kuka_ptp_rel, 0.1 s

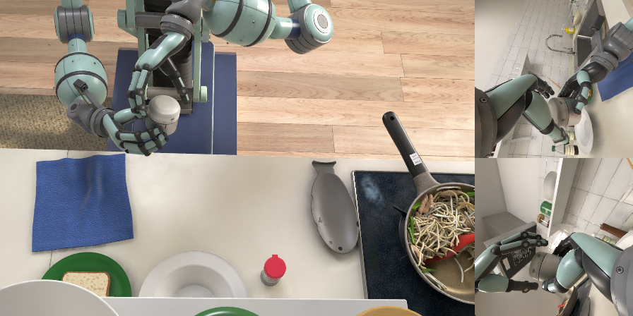R joints 28 0 -14 79 123 -42 -12, 612 34 230, -13 93 35, 95 1 32, 55, tips 16 13 124, 20 83 125, 4 83 125, -12 77 122. L joints 62 25 -54 120 16 -81 2, 599 43 265, 73 24 -64, -51 81 -29, 90, tips 15 5 124, 21 -99 125, 5 -99 126, -12 -99 122. Torso joints 414. Camera 1122 124 1112, -44 7 -90, 0 100 7

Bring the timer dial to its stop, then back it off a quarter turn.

R: GRIP(40.1)
L: PTP_REL {A1 0.51, A2 -3.72, A3 -0.01, A4 -2.69, A5 -3.82, A6 -6.21, A7 4.20}
L: GRIP(89.6)
